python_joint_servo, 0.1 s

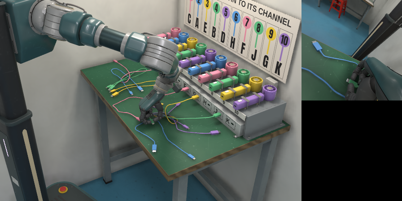R joints 66 72 -106 99 -80 78 53, 295 -357 10, 0 -14 -99, -88 47 -7, 1, tips 18 34 106, 19 57 108, 7 45 64, -10 42 57, -22 41 52. Torso joints 758. Base. Camera -606 -1108 892, 64 54 -55, 64 -76 0
arm.servo_j([1.157, 1.265, -1.850, 1.729, -1.393, 1.360, 0.920])
arm.gripper.move(0.001)
arm.move_thumb(0.018, 0.034, 0.106)
arm.move_index(0.019, 0.057, 0.108)
arm.move_middle(0.007, 0.045, 0.064)
arm.move_ring(-0.010, 0.042, 0.057)
arm.move_little(-0.022, 0.041, 0.052)
torso.move(0.758)
base.move(0.000, 0.000, 0.000)

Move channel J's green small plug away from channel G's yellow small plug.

arm.servo_j([1.116, 1.316, -1.829, 1.778, -1.303, 1.245, 1.081])
arm.gripper.move(0.000)
arm.move_thumb(0.018, 0.039, 0.105)
arm.move_index(0.019, 0.052, 0.106)
arm.move_ring(-0.011, 0.042, 0.056)
arm.move_little(-0.022, 0.042, 0.052)
base.move(0.000, 0.000, 0.001)
